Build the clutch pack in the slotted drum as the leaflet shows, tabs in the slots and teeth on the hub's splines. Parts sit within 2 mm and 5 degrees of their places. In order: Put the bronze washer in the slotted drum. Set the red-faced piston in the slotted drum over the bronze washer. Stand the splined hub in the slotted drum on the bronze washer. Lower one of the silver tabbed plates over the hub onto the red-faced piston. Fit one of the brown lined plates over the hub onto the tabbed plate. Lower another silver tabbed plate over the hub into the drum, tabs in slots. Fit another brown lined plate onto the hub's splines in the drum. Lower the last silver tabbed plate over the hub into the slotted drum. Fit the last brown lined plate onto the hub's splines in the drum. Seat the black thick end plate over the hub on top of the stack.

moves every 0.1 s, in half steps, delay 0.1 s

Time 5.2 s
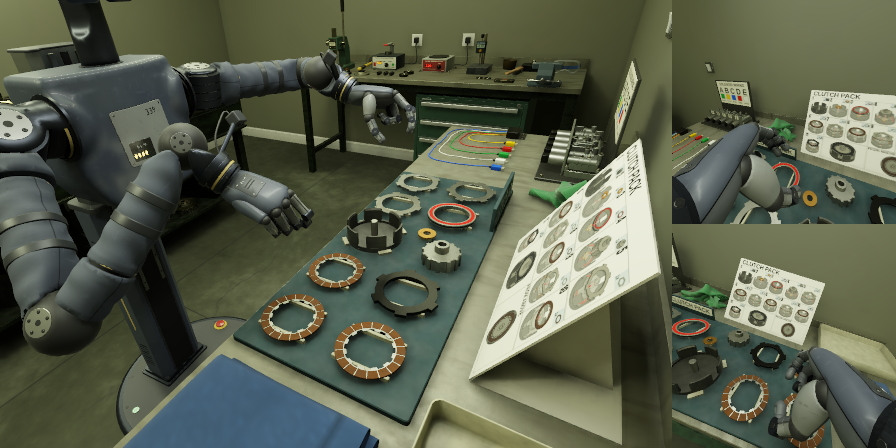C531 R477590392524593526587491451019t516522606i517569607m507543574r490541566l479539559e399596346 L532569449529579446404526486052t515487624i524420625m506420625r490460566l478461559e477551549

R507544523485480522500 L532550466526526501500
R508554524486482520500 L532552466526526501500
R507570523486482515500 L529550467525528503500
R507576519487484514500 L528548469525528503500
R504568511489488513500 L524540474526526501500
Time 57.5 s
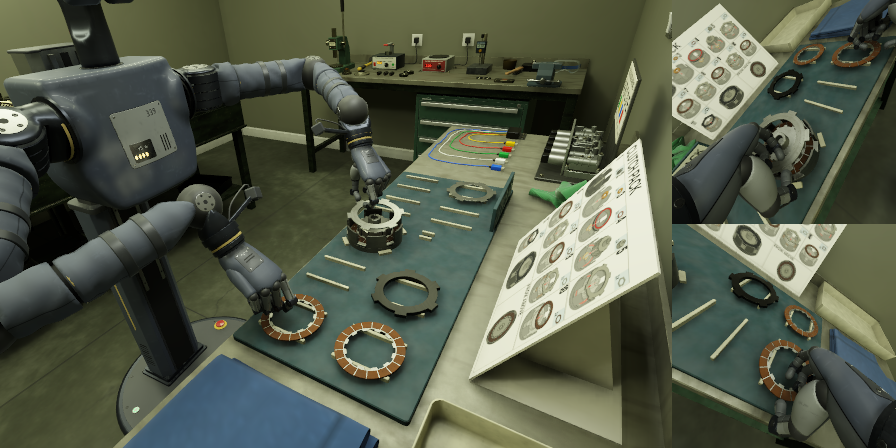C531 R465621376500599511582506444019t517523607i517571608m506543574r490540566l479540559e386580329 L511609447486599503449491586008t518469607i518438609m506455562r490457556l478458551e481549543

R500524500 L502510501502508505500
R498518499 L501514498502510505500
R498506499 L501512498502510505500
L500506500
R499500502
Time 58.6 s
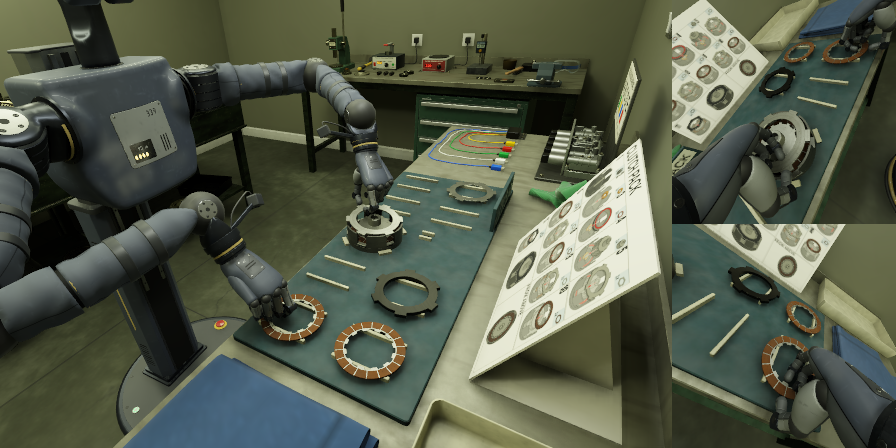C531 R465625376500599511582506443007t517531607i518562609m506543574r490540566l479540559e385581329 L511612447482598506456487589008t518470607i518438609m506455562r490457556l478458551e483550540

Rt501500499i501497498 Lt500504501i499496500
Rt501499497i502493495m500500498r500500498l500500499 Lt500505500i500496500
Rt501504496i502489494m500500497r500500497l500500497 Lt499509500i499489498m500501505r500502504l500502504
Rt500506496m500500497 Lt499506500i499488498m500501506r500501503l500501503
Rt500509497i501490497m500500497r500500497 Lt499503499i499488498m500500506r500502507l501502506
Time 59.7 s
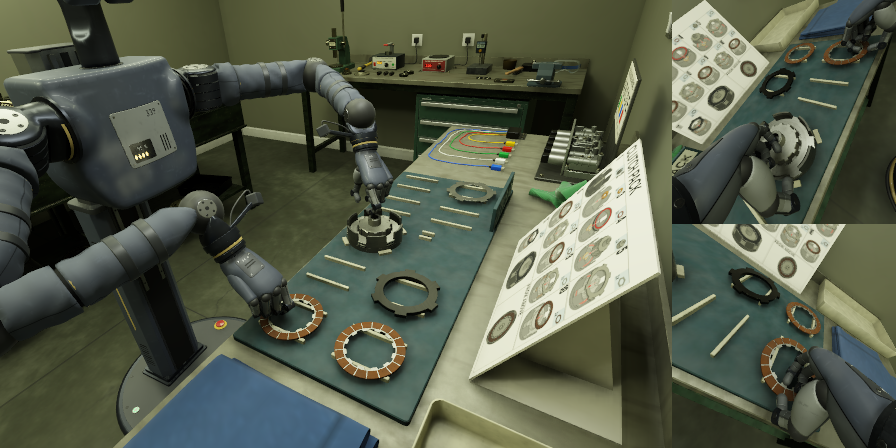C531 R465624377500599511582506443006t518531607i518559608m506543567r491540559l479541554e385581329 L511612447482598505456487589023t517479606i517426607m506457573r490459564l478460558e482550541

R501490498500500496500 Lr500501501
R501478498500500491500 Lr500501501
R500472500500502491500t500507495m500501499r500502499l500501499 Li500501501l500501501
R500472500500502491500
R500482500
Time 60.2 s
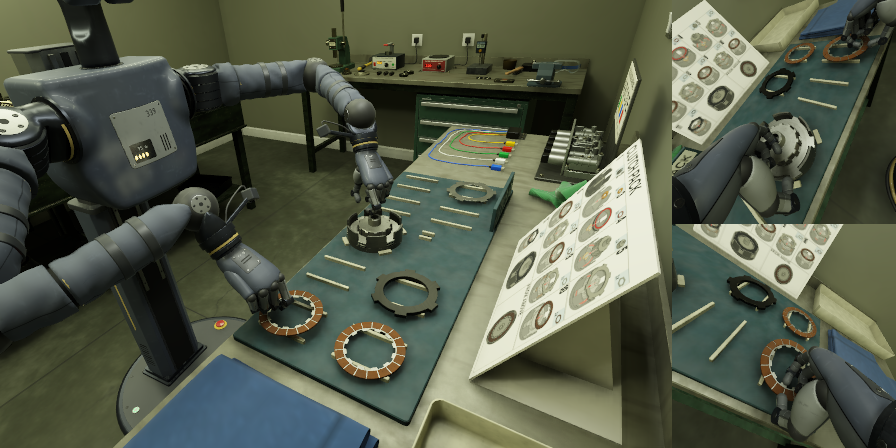C531 R465621376505599511582502443006t518531607i518560608m506544565r490541558l478541552e384580329 L511612447482598505456487589022t517479606i517427607m506457574r490460566l479461559e482550541

hold
hold
hold
R510494516500498500500 L508490506502498501500i500501500
R523488535500494500500 L523478516502492501500
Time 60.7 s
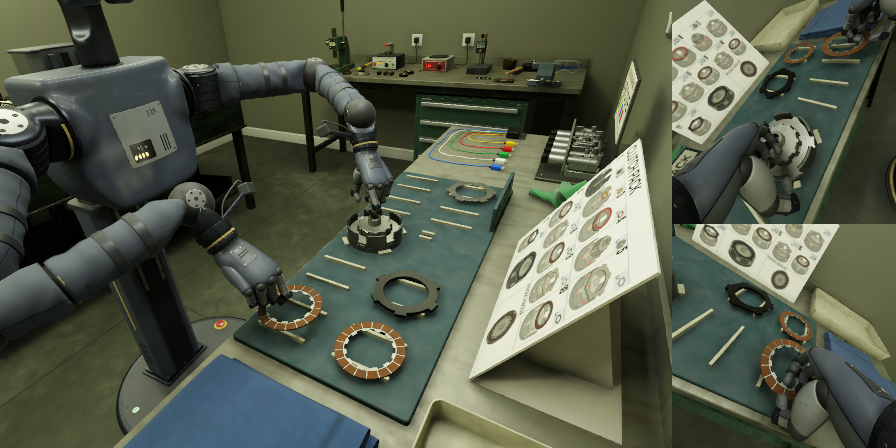C531 R465618377507599511582500443006t518531607i518560609m506544564r490543557l478542552e385580329 L511611447482598506456487589021t517479606i517428608m506457574r490460566l479461560e482550541

R539482557501490503500e563500526 L554480535501480498500
R549480573503488504500e581496539 L579492552501470498500i500499500
R553476583501486503500e586496548 L593500560501466498500
R556474587501486503500e585494554 L595504561501466498500
R557472585503486504500e582490560 L593508560501464498500
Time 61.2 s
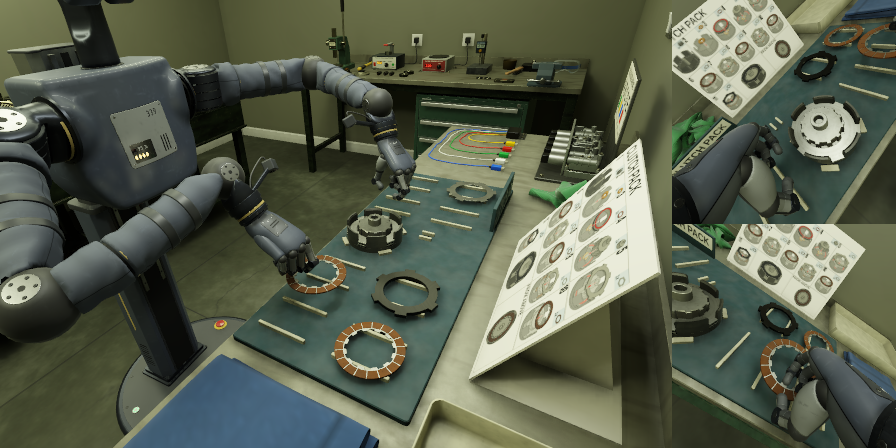C531 R478612397503599512588503453006t518531607i518560609m506544564r490543557l478542552e406579340 L532609460482598502434487574022t517479606i517428608m506457574r490460566l479461560e481549544

R557474585503486504500e577486561 L589512559502464496500
R557478585501486503500 L590516557502464496500
R558486588501486503500 L592518558502464496500
R558492588503484504500 L593518560502464496500
R559496586503484504500 L591516559502464496500
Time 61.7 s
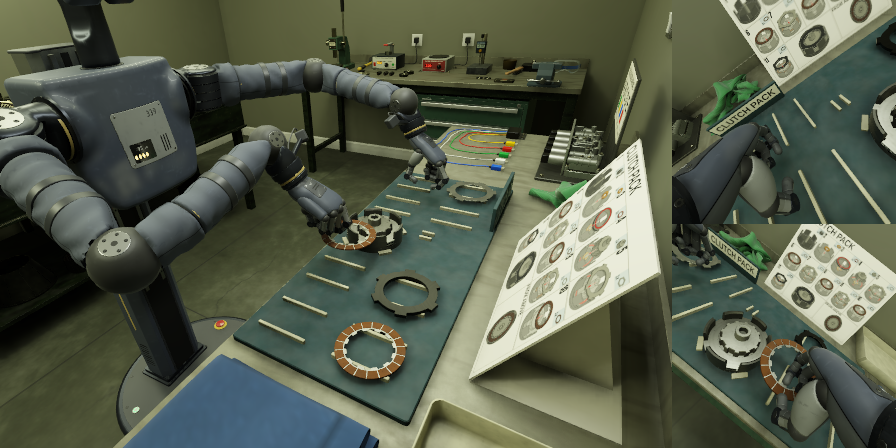C531 R494608421497599514593508465006t518531607i518560609m506544564r490543557l478542552e425576359 L557614476484599497413487548022t517479606i517428608m506457574r490460566l479461560e483551540

R556496582503486504500e549482574 L583516553502464496500e516504461
R550500575502488501500e543470567 L571518545502466496500
R537506553502492501500e528466543 L551524531502480496500
R521514530501496498500e516472521 L527534517
R508510511501498498500e506486505 L511524505
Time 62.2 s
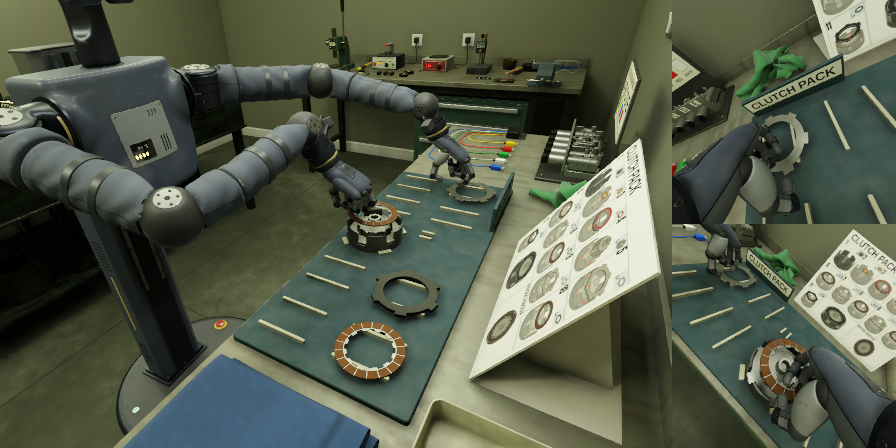C531 R505609438493599515596511474006t518531607i518560609m506544564r490543557l478542552e435569373 L574620487486599495404488527022t517479606i517428608m506457574r490460566l479461560e487554531

Re501496498
R498500499
hold
hold
hold
R501508498501502503500e502496501 L500512500500498500500
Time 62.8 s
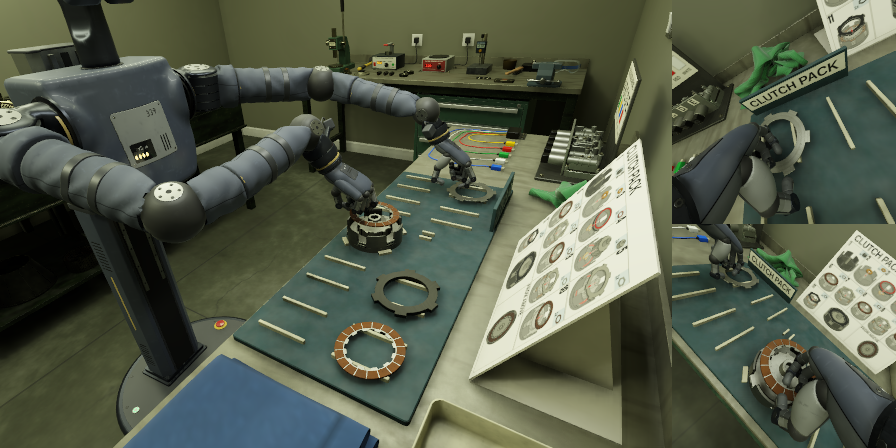C531 R506609438493599515596511475006t518531607i518560609m506544564r490543557l478542552e435569373 L574621487487599495404489527022t517479606i517428608m506457574r490460566l479461560e487555531

R501516498502502505500e502494501 L502524501
R501512498 L502520501
hold
Rt499505495i501492496
Rt499502497i501495498m500500502r500500501l501499501
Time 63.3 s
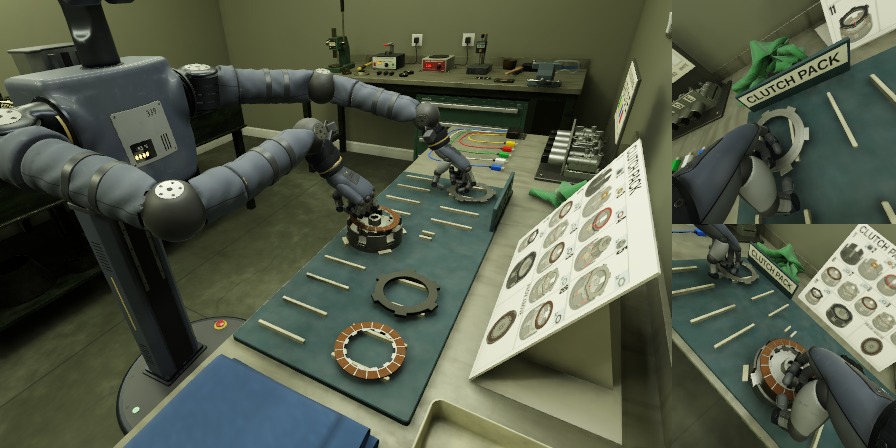C531 R506612438491598516596513474006t518531607i518560609m506544564r490543557l478542552e435568373 L575625487487599495404489526022t517479606i517428608m506457574r490460566l479461560e487556530

R500502500t500501498i501496499r500499501l500499501 Lt500496500i500505500
Rt500500499i500498499m500500501r500500501 L500500500499502502500t501488500i502512500
Rt500499501i500500499m500500499r500500499l500501499 Li502512500
Rt500498501i500502499l500501499 L500500500i501506500
Rt500496501i500504499 Lt500498500i500501499
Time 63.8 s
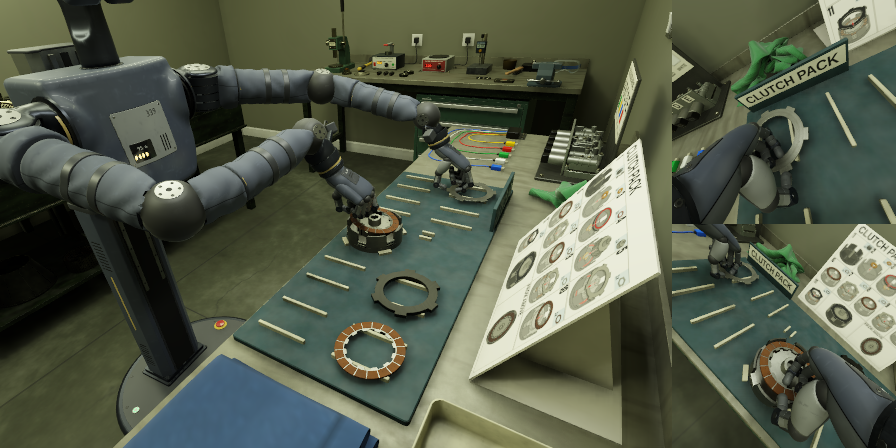C531 R506612438491598516596513474007t518531607i518560609m506544565r490542558l478541552e435568373 L574624487486599494404488527008t517470607i518437609m506457574r490460566l479461560e487556529

Rt500495500i500505500 Lt500501498i501507496m500500499r500500499l500499499
Rt499492501i498512500m500499504r500500503l500500501 Lt500494495i502514492m500500497r500500497l501500497
Rt499495500i498512499m500500506r500499504l501497503 Lt501488493i503517490
Rt499498499i498511499m500499507r500499503l500499503 Lt501486493i503514493m500500497r500500497l501499497
Rt500500499i499507500m500500505r500497504l501497504 Lt502483491i503518491m500500497r500500497l501500497
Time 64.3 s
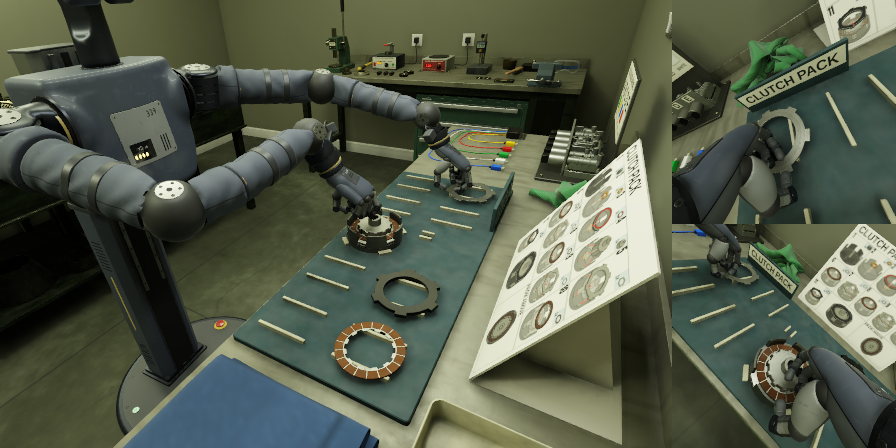C531 R506612438491598516596513474021t517522607i517571607m506544569r490541560l478540554e435568373 L574624487486599494404488527007t517470607i520440607m506457572r490460563l479461557e487556529

Rm500500504r500498504 Lm500500497r500500497
Ri499502501l501499503 Lt502485491m500500497r500500497l500500498
L500502500t502486491i501516491m500500497r500500497l500500498
Ri500500501r500501501 Lt502487492i502515492m500500497l500500498
Rr500501501l500500501 L500502500t501489493i501513493m500500497r500499498l500499498
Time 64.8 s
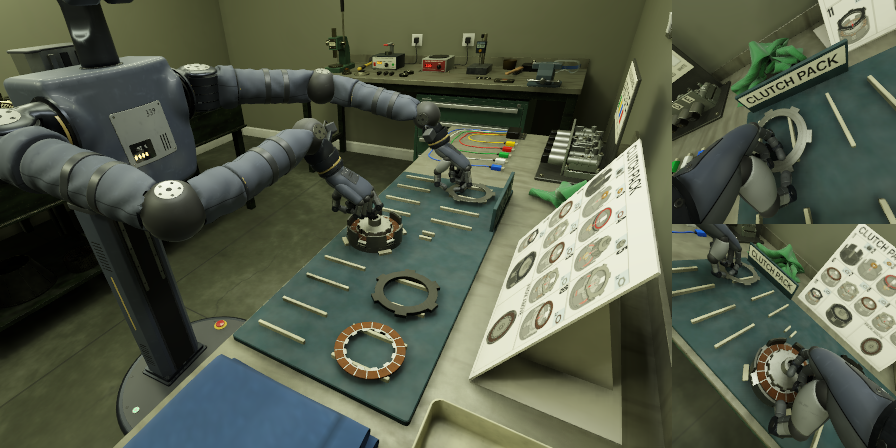C531 R506612438491598516596513474022t517522607i516574607m506544574r490539564l479538558e435568373 L574624487486599494404488527007t517470608i520440608m506457567r490460559l479461553e487556529

Ri500499502r500501501l500500501 L500496500497500496500t502490493i502513494m500500497
L500490500495500491500i502512494m500499498r500499499
Ri500499502r500500501l500501501 L500480500492498485500t502491494i502511495r499499499l500499499
R498502499i500499501 L500472500491496482500t501492494m500499499
L500474500492498485500t500493495i502511494r499499499l500499499
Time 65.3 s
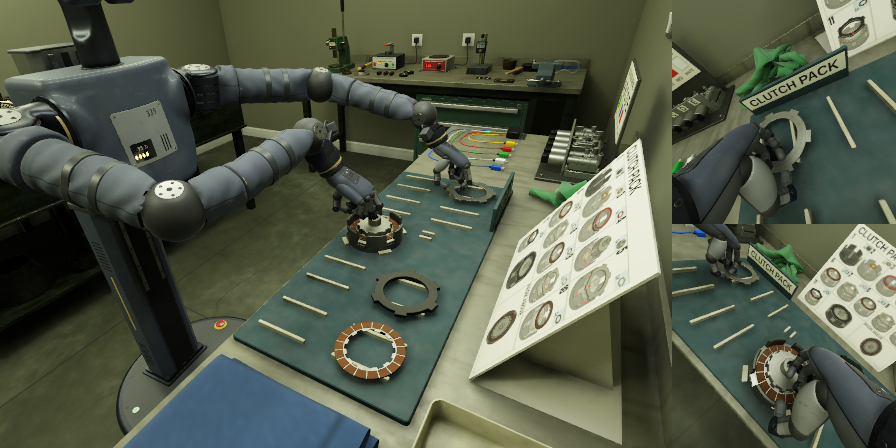C531 R506612438491598516596512474021t517522607i517572608m506544574r490540566l479539559e435568373 L575621487494599490404497526008t518470607i518439610m506456563r490459557l478459552e485555536

L498482499494500490500t500494495r500499499
L498490499t500495496i501510494
L500496500r500498499
L501498498498500499500
Ri499500500
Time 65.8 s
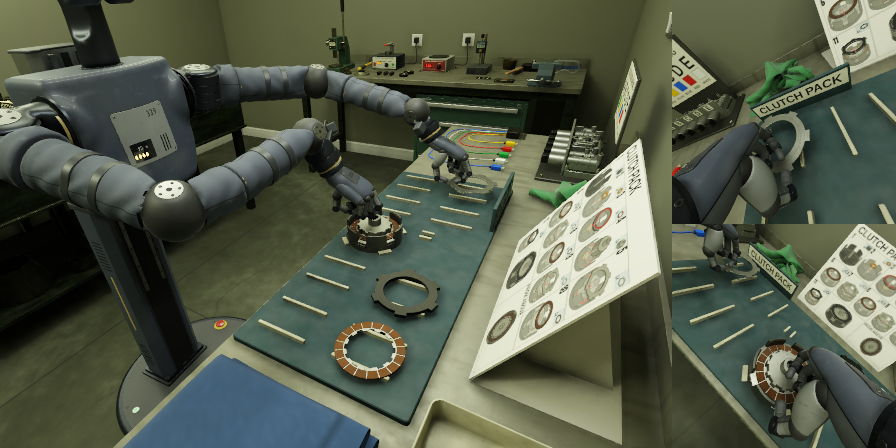C531 R506612438491598516596513474020t517523607i517571608m506544574r490540566l478539560e435568373 L575618487500599487403503526008t518470607i518439610m506455563r490458556l478458551e483554539

hold
R498500499 L496498498
R497488488e503482490 L483494490502506501500
R497476470500502500500e497476474 L466488479502514501500
R492480438498504499500i500500499e482484449 L441482465502522501500
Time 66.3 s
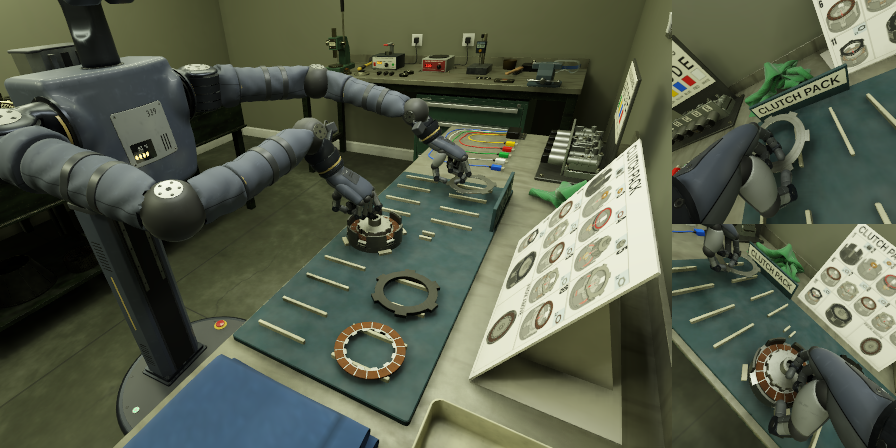C531 R506610436491598516596513474020t517523607i517571608m506544574r490540566l478539560e435565370 L572618485499599487404503529008t518470607i518439610m506455563r490457556l478458551e482554541

R488494410498504499500e470496432 L422476454502528501500
R488502396498504499500e460502425 L411472444501534503500
R489504395498506499500e457500428 L410474443503536504500
R488506396498506499500 L409474445503536504500
R488510396496506498500 L409474445503534504500
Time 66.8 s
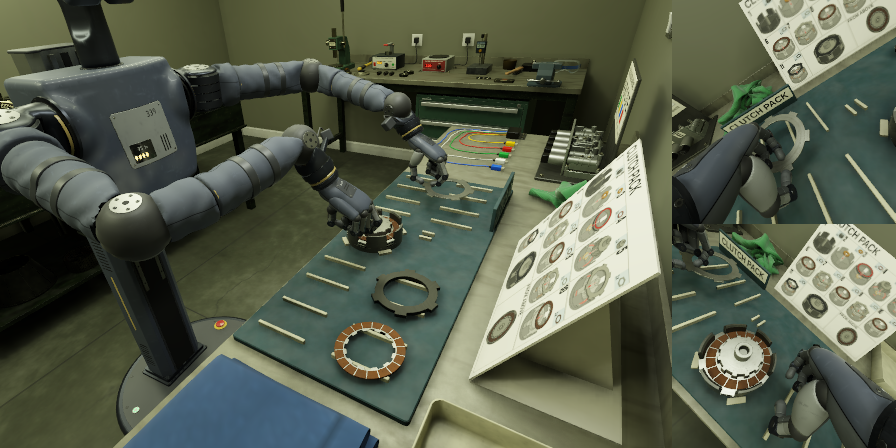C531 R503609411493599514594511469020t517523607i517571607m506544574r490540566l478539560e424565352 L551612472494599490416500555008t518470607i518439610m506455563r490457556l478458551e478551548

R488512396497504496500 L410478443500534504500
R488514396499504497500 L411482441500536504500e504490497
R488514396498506499500 L411490440502536505500
R488514396496506498500e452496457 L412494438503536504500
R489512397496504498500e451490459 L414498439503534504500i502511494
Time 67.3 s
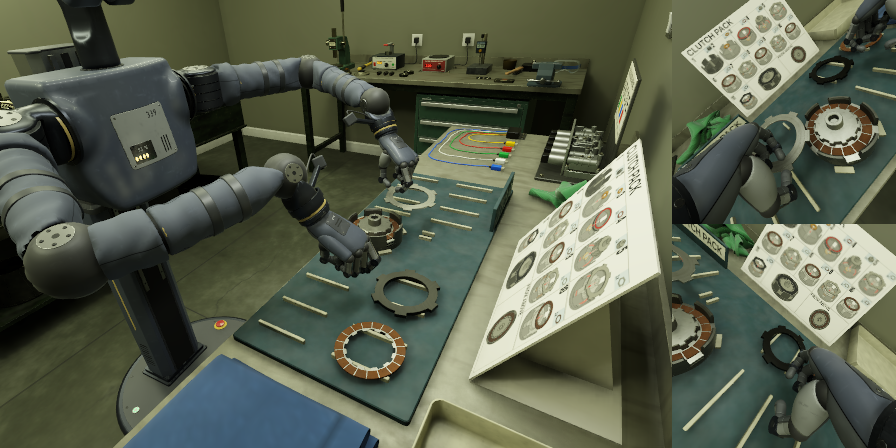C531 R500613383496599513593509464020t517523607i517571607m506544574r490540566l478539560e411566338 L526607457488599495439496579008t518470607i518439610m506455563r490457556l478458551e478549547

R489514399496504498500 L420500444501532503500
R489516404499506497500 L445506462501522503500
R489518413499506497500 L470512479499512502500
R493526441498504499500 L490510493499504502500
R497532470 L498504499
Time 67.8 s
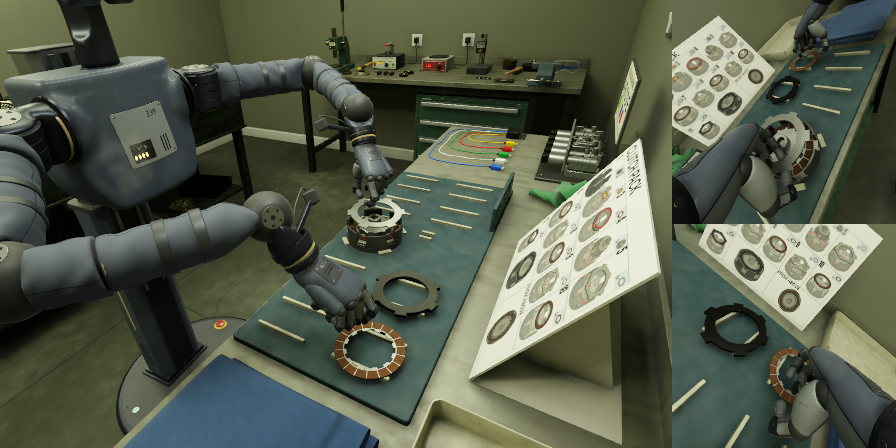C531 R497617357498599511591506460020t517523607i517571607m506544574r490540566l478539560e400567331 L511609446485599500456494590008t518470607i518439610m506455563r490457556l478458551e481550543

R499522488
hold
R499500502
hold
hold
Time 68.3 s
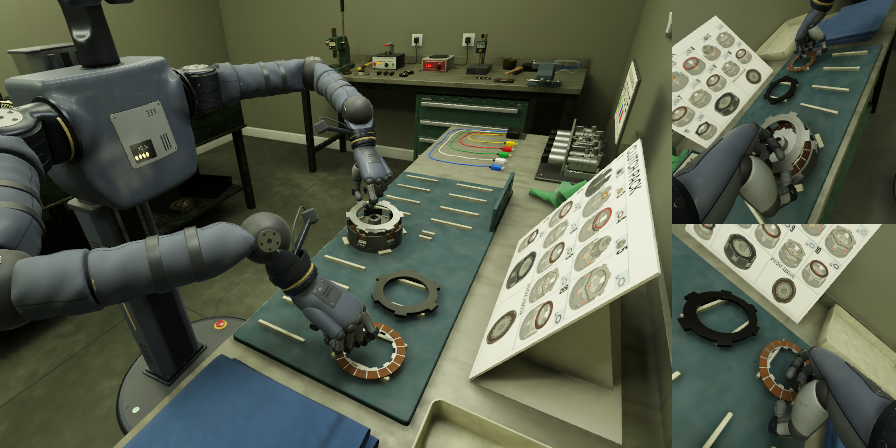C531 R497621355498599511591506460020t517523607i517571607m506544574r490540566l478539560e399568331 L511609447485599499456494590008t518470607i518439610m506455563r490457556l478458551e481550543

hold
R500512500 L499512502502498501500
R501524498 L499522502505498503500
R501520498 L499518502t499495497i502512493
hold
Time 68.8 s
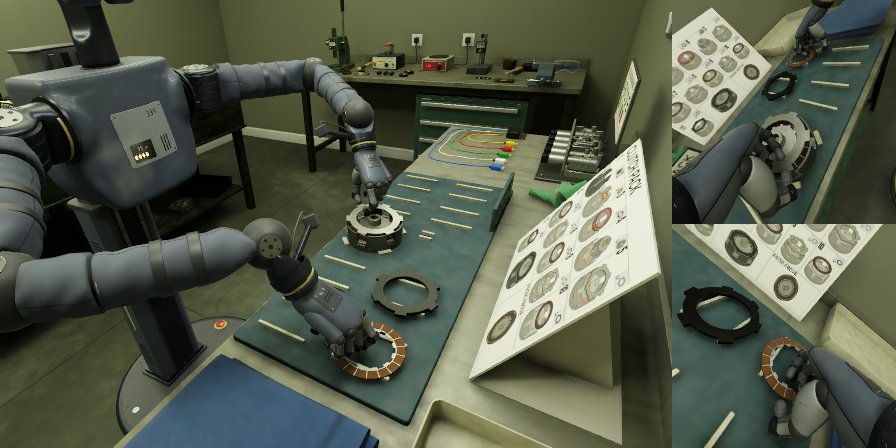C531 R497625355498599511591506460020t517523607i517571607m506544574r490540566l478539560e399570331 L511613447484599502456491589008t518470607i518439610m506455563r490457556l478458551e482550542

hold
hold
hold
R498500499t500504500i500496501 Lt500496498i502509495
Rt501512500i502489501 Lt500499499i501503498
Ri502488501 Lt500501500i500499500
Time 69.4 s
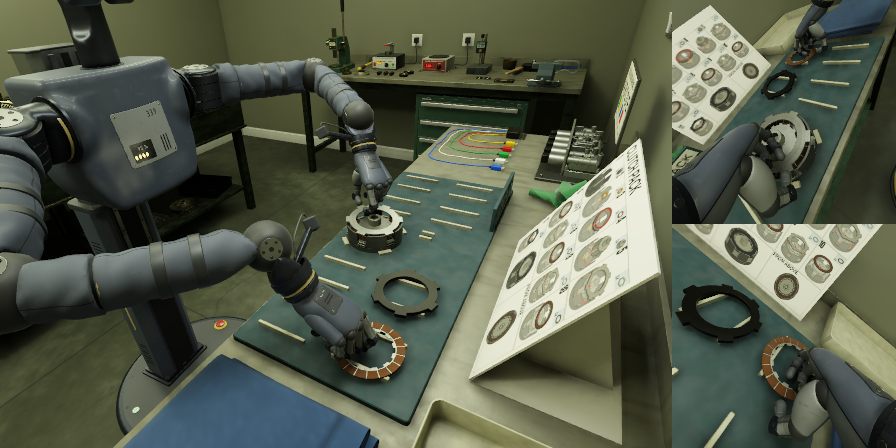C531 R497625355498599511591506460017t517524607i517569608m506544574r490540566l478539560e399570331 L511613447484599502456491589008t517470607i518439610m506455563r490457556l478458551e482550542

R499500502498500499500i501495500 Lt500503500i500498500
Rt500501500i500499499 Lt499504501i499496500
Rt500497498i501495497m500500499r500500499l500500499 L500500500t499505500i499496499
Rt500501496i501490494m500500497r500500497l501500497 Lt499509500i498488498m500501505r500502504l500501504
Rt501505496i502488494 Lt500505499i499487498m500502507r500501503l500501503
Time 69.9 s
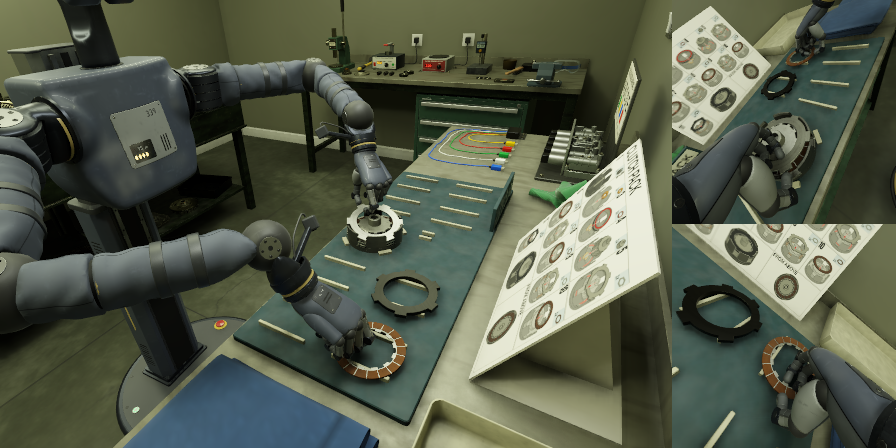C531 R497625355498600510591506460008t517530606i519561608m506544574r490540566l478539559e399570331 L511613447484599502456491589014t517475607i517436609m506455563r490457556l478458551e481550542

Ri501493497m500500497r500500497 Li499487498m500501509r500502507l501502506
R501500498t501509496i502490497m500500497r500500497l500500498 Li499494499m500500506r500501504l500500503
Rm500500497l500500498 Li499500500m500499504r500500504l500500503
Rm500500497r500500497l500500498 Li500502501r500500502l500500502
Rt500508495i501490495m500500497r500500497l500501498 Li500503501r500500502
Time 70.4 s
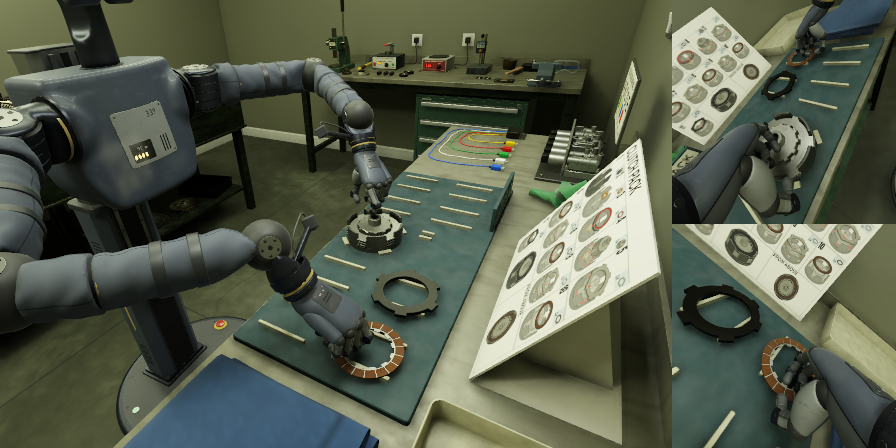C531 R497624355498600510591505460006t518531607i519560608m506544569r490540561l479539555e399570331 L511612447484599501456492589024t517479607i516424607m506456573r490459563l478460557e481550542

R500502500 Lm500500501
R500490500502502496500m500500497r500501498l500501498 Li500502501r500500502l501500501
R499478497503502493500 Lr500501501
R501472498503500490500 Li500501501r500501501
R500472500502500492500m500501499r499501499l500501499e489488490 Ll500501501
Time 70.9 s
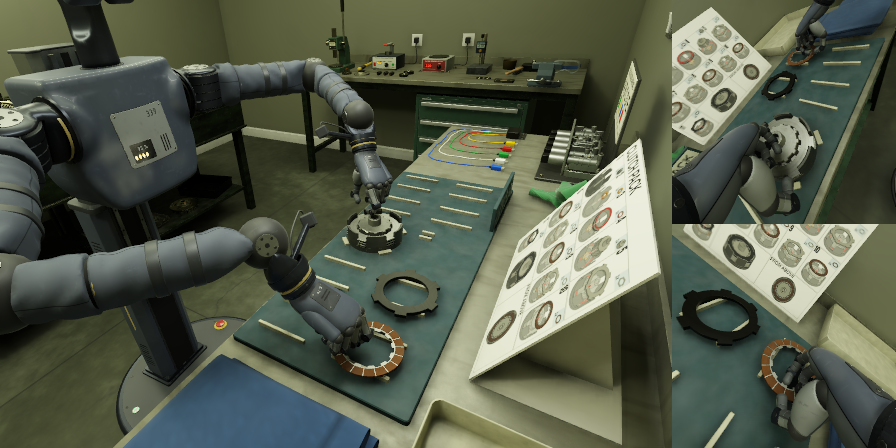C531 R497621354502599511591503459006t518531607i518560608m506544564r491541558l479541553e397569330 L511612447484599501456492589022t517479607i517427608m506456574r490459566l479460559e481550542

R502480501501500494500e495488493
Li500501500
R500500500r500501499
hold
R500500504 L501500503t499503500i499496500
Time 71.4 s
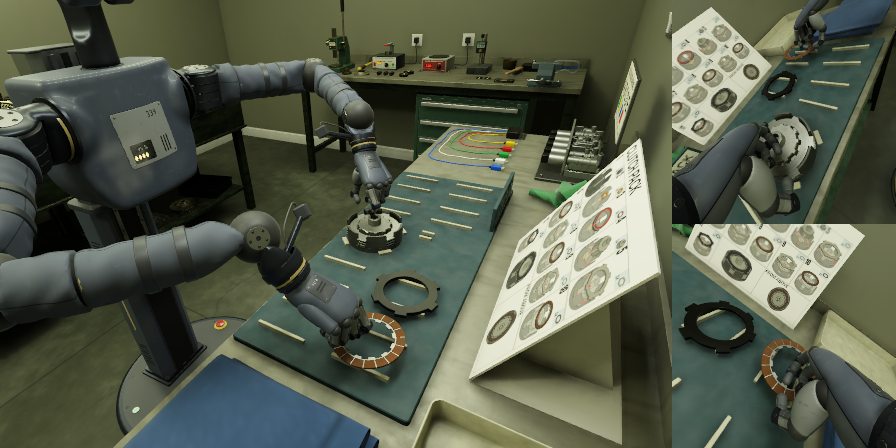C531 R497618355505599512591500459006t518531607i518560608m506545564r490542557l478542552e396568329 L511612447484599501456492589022t517479607i517428608m506456574r490460566l478461560e481551542

R502496519 L505484507500498500500t498511507i498486510
R504492538501498503500 L511466514497496496500t498514514i498481517
R506484565501496503500 L519462529492492489500t499514515i500488514
R509480587501494503500 L529466545485486481500i501497506
R510478600501494503500 L536466555480482477500i500501501
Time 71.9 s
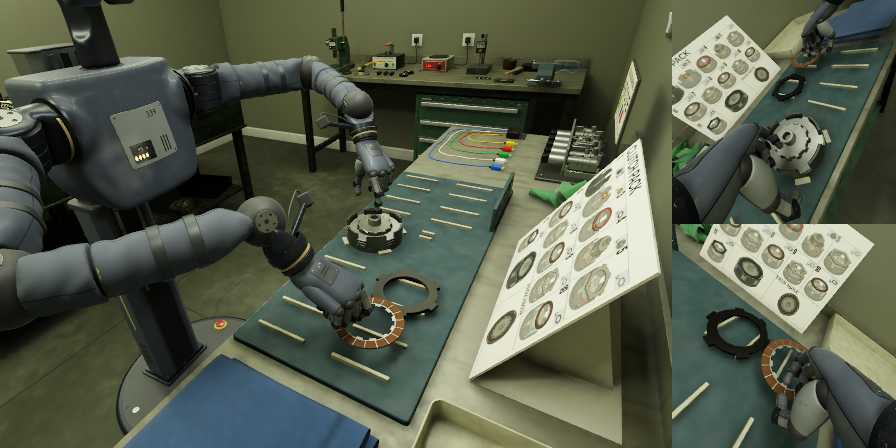C531 R498616368503599513592502462006t518531607i518560608m506545564r490542557l478542552e402568332 L515605453492599494450501586047t515495622i515411624m506456574r490460566l478461560e477549550

R511478603501494503500e552490534 L538466560480480477500
R511478601501494503500 L539466561480480477500
R510480598501492503500 L540464559479480474500
R510480600501492503500 L540466559481480475500
R511478601501494503500 L540466559480482477500
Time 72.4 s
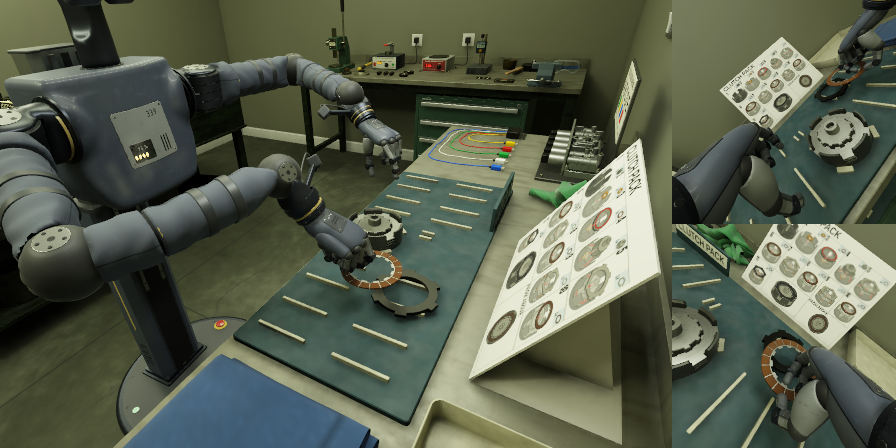C531 R501610395500599514595505468006t518531607i518560608m506545564r490542557l478542552e416567343 L527596468517596476438529573047t515496623i515411624m506456574r490460566l478461560e462549565

R512482604501494503500 L540466559480482477500
R511490601503494504500e551490560 L541468558481480475500
R510494594501494503500 L535474548482482478500
R508496588501494503500 L526478539483484481500
R508498588501494503500 L519494529487488485500
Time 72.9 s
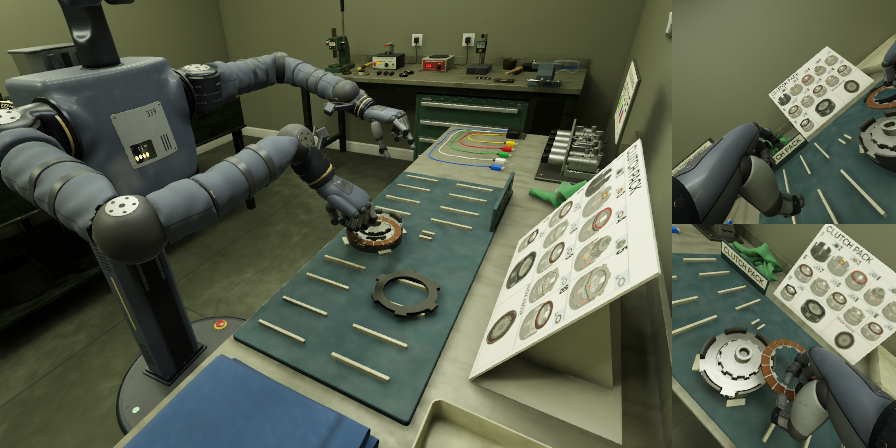C531 R504607422496599514596508473006t518531607i518560608m506545564r490542557l478542552e429565360 L538587482541584465436554555047t515496623i515411624m506456574r490460566l478461560e452548572

R508500588501494503500 L514514522
R509506573502496501500e527490555 L511518514499498497500
R506514547502498501500e517480533
R501512521e509482513
R499504506
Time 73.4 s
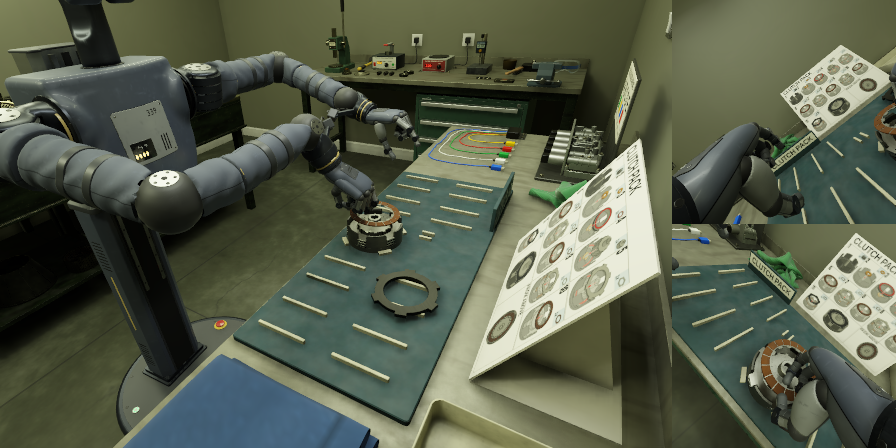C531 R506610438494599515597510476006t518531607i518560608m506545564r490542557l478542552e436562372 L541590485544582464436557552047t515496623i515411624m506456574r490460566l478461560e451548572

hold
L500500500
hold
R498500499
R499506497501500503500
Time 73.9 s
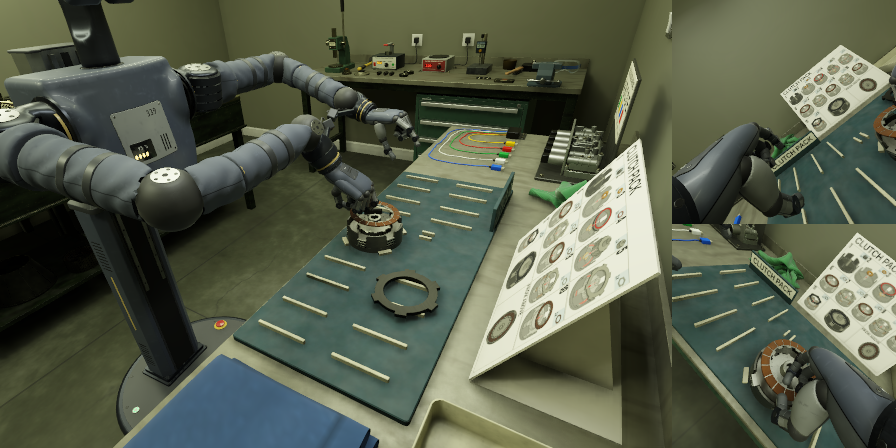C531 R506609438494599515597510476006t518531607i518560608m506545564r490542557l478542552e436562372 L541590485544582464436557552047t515496623i515411624m506456574r490460566l478461560e451548572

R500516496502500505500
R501516498500500504500
hold
Rt499506495i502491495
Rt498503497i501494497m500500501r500500501l501499501
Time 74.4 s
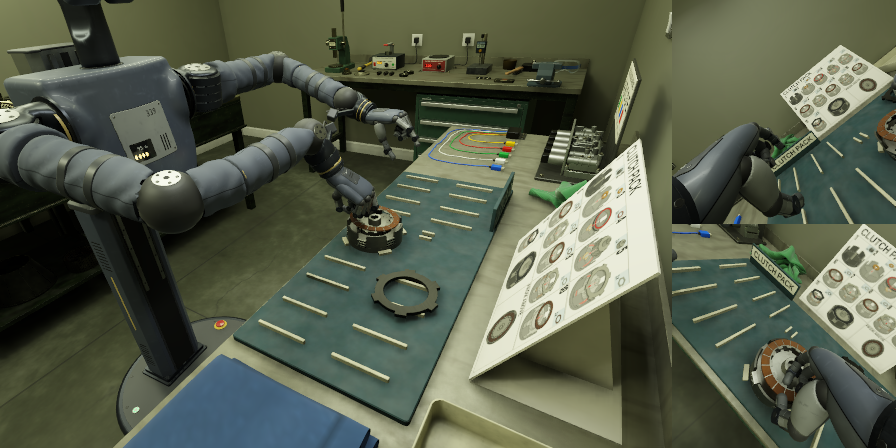C531 R506612438491598516596512476006t518531607i518560608m506545564r490542557l478542552e436563372 L540590485544582464436557552047t515496623i515411624m506456574r490460566l478461560e451548572

Rt499501498i501496498m500499502r500500502
Rt500500499i500498499m500500501r500500501l500500501
Rt501500500i500499500m500500499r500500499l500501499
Rt501498501i500502500
Rt501497501i500503500l500500499
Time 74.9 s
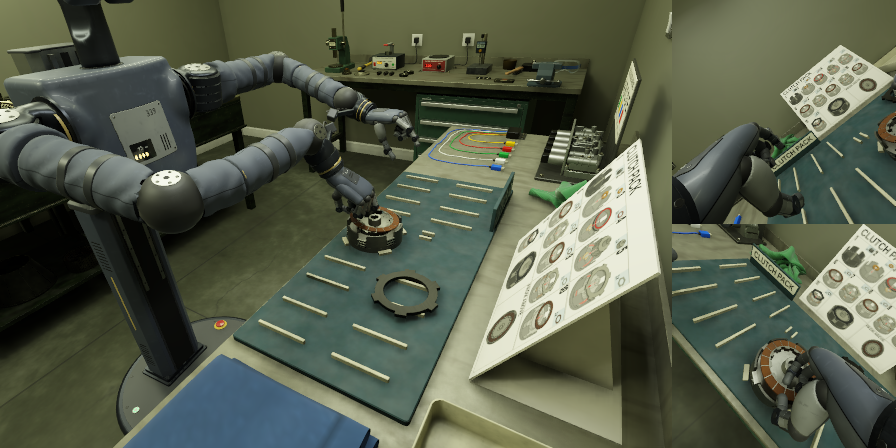C531 R506612438491598515596512476007t518531607i518560609m506545564r490542557l478542552e436563372 L540590485544582464436557552047t515496623i515411624m506456574r490460566l478461560e451548572

Rt500495500i500505499
Rt499492500i499511499m500500503r500499502l500499502
Rt499494500i498512499m500500506l501498503
Rt499497500i498511500m500500506r500499506l501498505
Rt499500499m500500506l500500504
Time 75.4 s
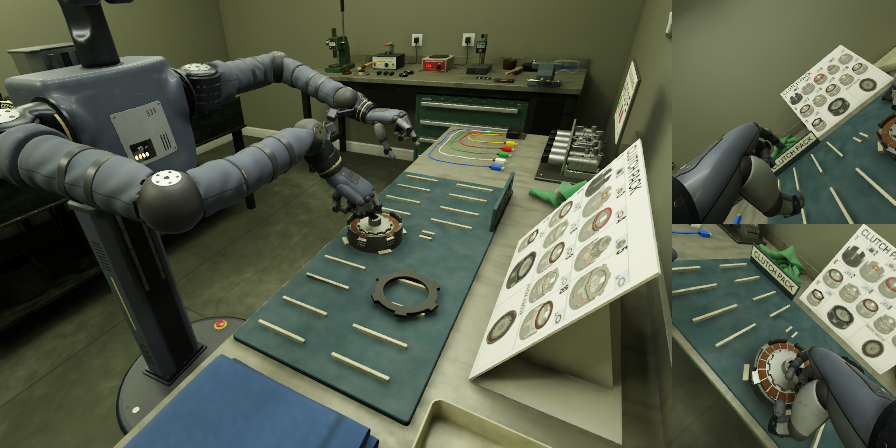C531 R506612438491598515596512476021t517522607i517572607m506544569r490541560l479540554e436563372 L540590485544582464436557552047t515496623i515411624m506456574r490460566l478461560e451548572

Rm500499505l500500503
R501502498r500500502l500500502
Ri499501501r500500502
Rm500500501r500500502l500500502
Ri499500501r500500502
R501502498501500503500t500499500i499502501l501500501
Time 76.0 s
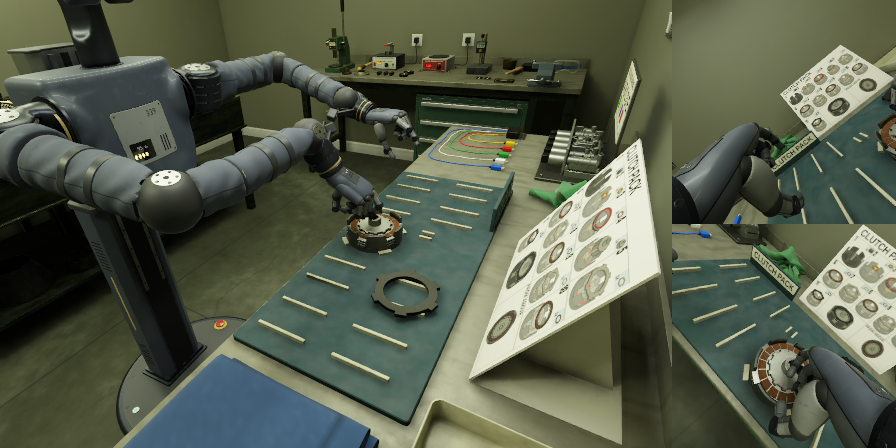C531 R506612438491598515596512476021t516523606i517573607m506543574r490541565l478540559e436563372 L540590485544582464436557552047t515496623i515411624m506456574r490460566l478461560e451548572

R502494492501502503500t500502500i500499500
R503480484499504502500t500499500e502480492
R512478457499514502500i500498500e498472481
R519488425499526502500e493480472
R523498402498534504500
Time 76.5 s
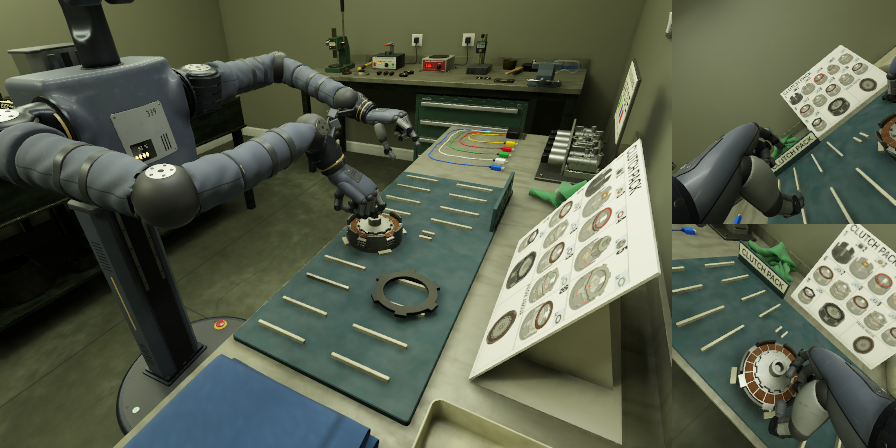C531 R508609431491598516594514469021t516522606i517572607m506543574r490540566l479540559e436560370 L541590485544582464436557552047t515496623i515411624m506456574r490460566l478461560e451548572

R526504395498536504500
R525506397496536503500
R524512403496536503500
R523522411496534503500
R520534417496532503500e497506496
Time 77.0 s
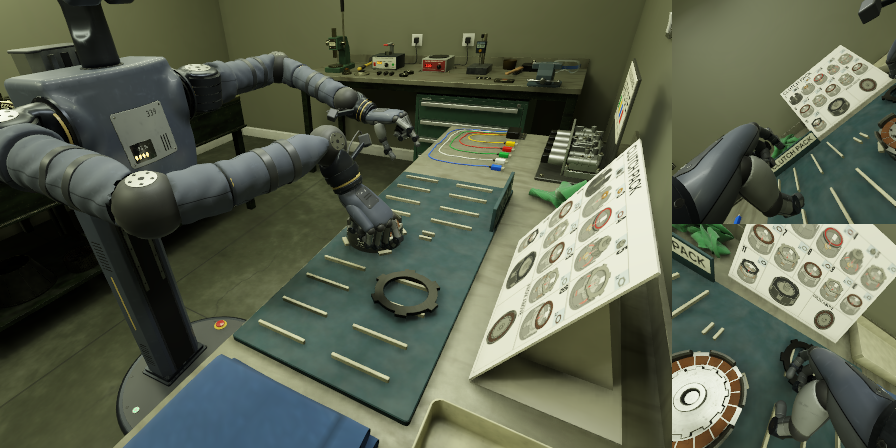C531 R515611402494598516576515437021t516522606i517572607m506543574r490540566l479540559e432560363 L540590485544582464436557552047t515496623i515411624m506456574r490460566l478461560e451548572

R515542436498524504500
R508544464499512502500
R502534486
hold
hold
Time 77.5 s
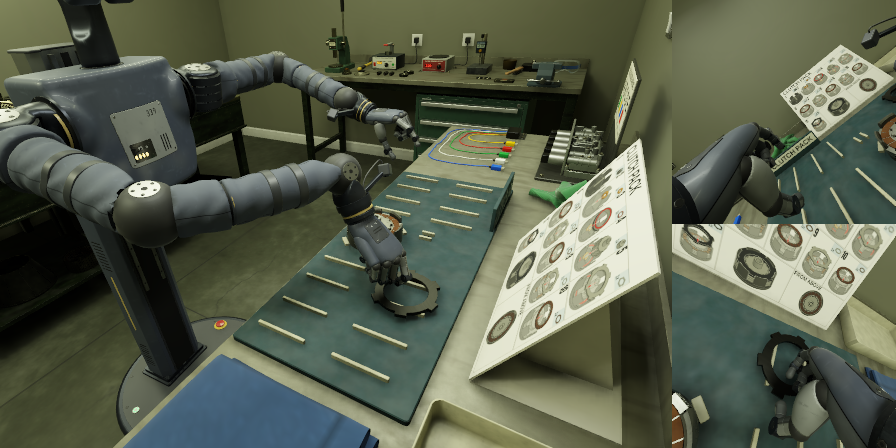C531 R517620392494598516568516429021t516522606i517572607m506543574r490540566l479540559e432563363 L541590485544582464436557552047t515496623i515411624m506456574r490460566l478461560e451548572

hold
R500500500
R500504500
R500518500501502498500
R501528498
R501522498
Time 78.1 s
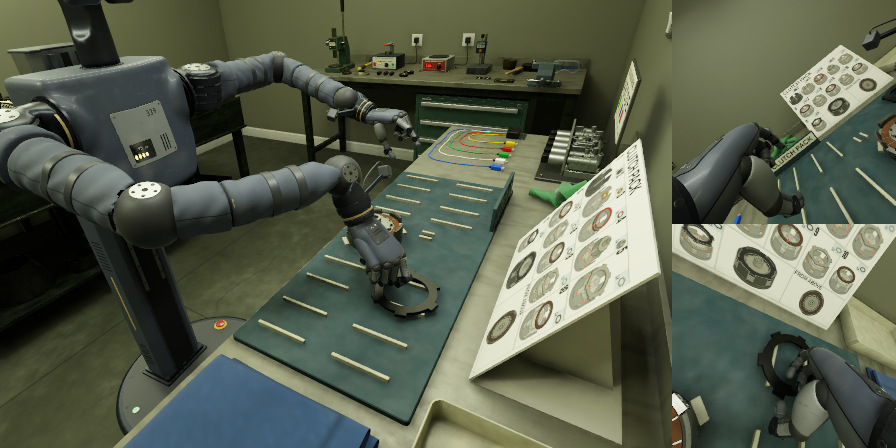C531 R517623392495599516568516428021t516522606i517572607m506543574r490540566l479540559e431565363 L540590485544582464436557552047t515496623i515411624m506456574r490460566l478461560e451548572

hold
hold
hold
hold
R500498500t501505500i501495500
R499498502497500501500
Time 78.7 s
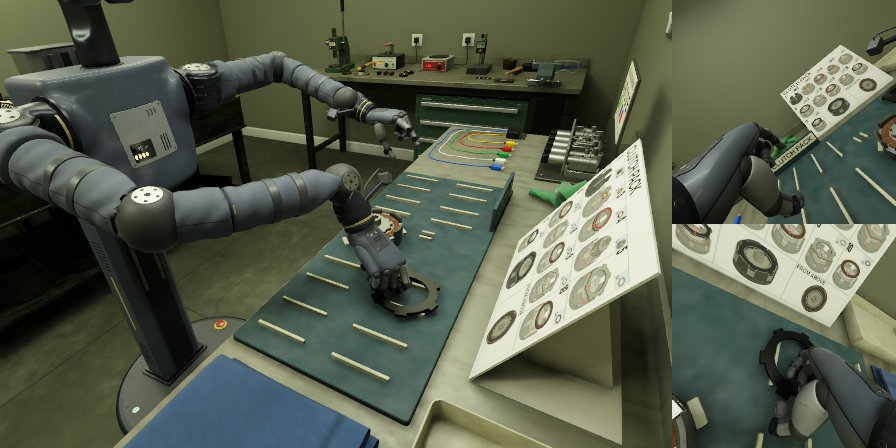C531 R517624392495598517568516428020t517522606i517571607m506543574r490540566l479540559e431566363 L540590485544582464436557552047t515496623i515411624m506456574r490460566l478461560e451548572

hold
Ri500495500
Rt500501500
Rt500502500i500495500
Rt500503500i500500501
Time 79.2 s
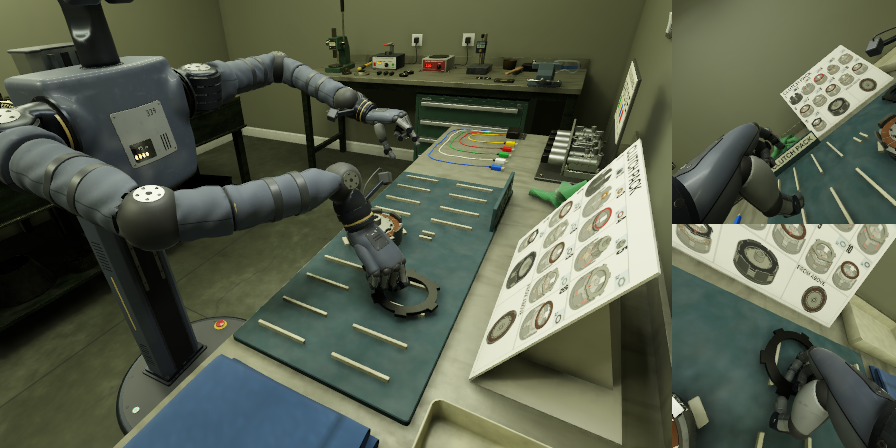C531 R517624392494599515568515428011t517528606i518564608m506543574r490540566l479540559e432565364 L540590485544582464436557552047t515496623i515411624m506456574r490460566l478461560e451548572

Rt500504500i500501500
Rt500501499i500497499
Rt501507497i502490495m500500497r500500498l500500498
Rt501512494i503485492r500500497
Rt502514494i503485492m500500497l500500497
Rt502515493i503485492m500500497r500500497
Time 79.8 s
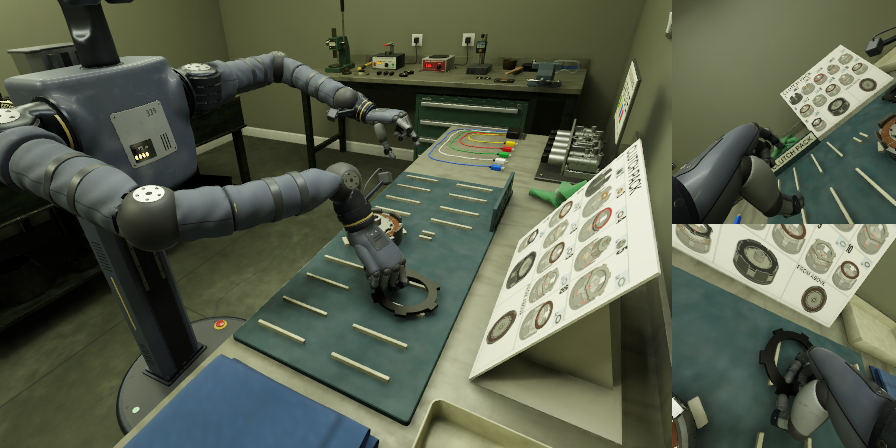C531 R517624392494599515568515428007t518530606i518561607m506543571r490540563l479540557e432565364 L540590485544582464436557552047t515496623i515411624m506456574r490460566l478461560e451548572

R498498499i503485493m500500497r500500497l501500498
R498488499496500494500t501515493m500500497l501501498
R500476500493500488500i500485492m500500497r500500497l501501498
R500468500492500485500
R500470500494502486500t502514493i496483489m500500497r500501497l500500498
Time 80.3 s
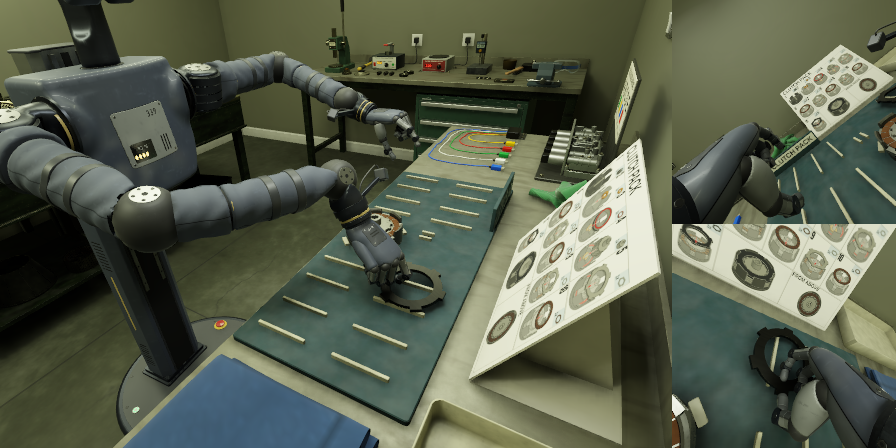C531 R517621392501599512568508427006t517532606i526562609m506543567r491540559l479540554e431564362 L541590485544582464436557552047t515496623i515411624m506456574r490460566l478461560e451548572

R499478502495502491500
Rt504514493i497483488m500500497r499501498l500500498e500488496
R500496500499500497500
hold
Rm500502499r500501499l500501499
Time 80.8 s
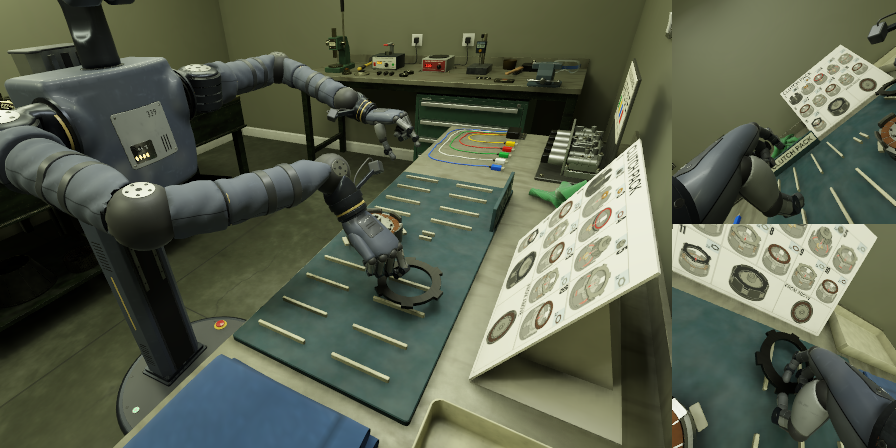C531 R518618392505599510568504427006t518532606i521562610m506543563r490541557l479541552e431562360 L541590485544582464436557552047t515496623i515411624m506456574r490460566l478461560e451548572

hold
hold
R496488509498494499500
R490478522498486499500
R483464541498476499500
R477458558499468502500
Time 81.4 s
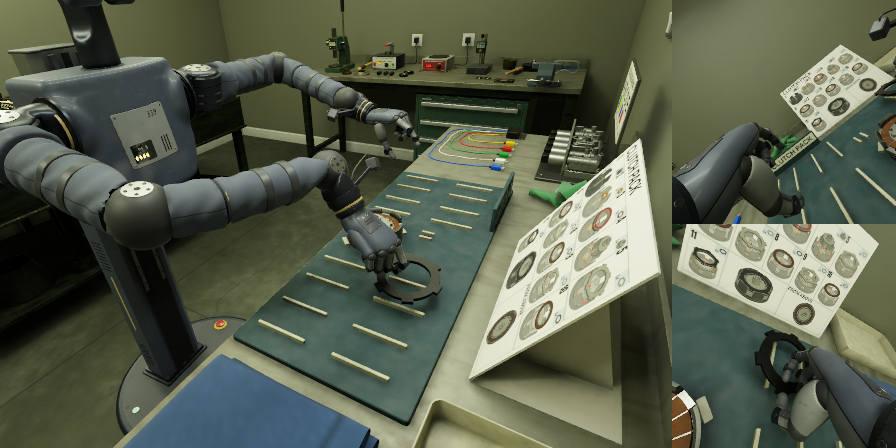C531 R516616395504599510573503432007t518532606i521562610m506545563r490542556l478542551e430561359 L541590485544582464436557552047t515496623i515411624m506456574r490460566l478461560e451548572

R474458567499464502500t503513494r500501499
R473466574497464501500
R475478575498462499500
R476488573500462500500e508488511
R477494571499464502500
